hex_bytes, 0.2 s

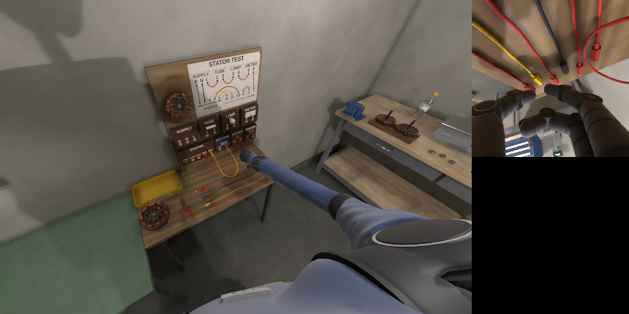R 228 879 763, 65 70 30, -12 -29 95, 1, tips 0 -37 171, 15 -2 169, -15 -25 120. Base. Head -20 45. Camera 930, 0 72 70, 100 0 0

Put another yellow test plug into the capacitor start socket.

86278486F8127FC80FFDC800800800800800800800800800800800800800800
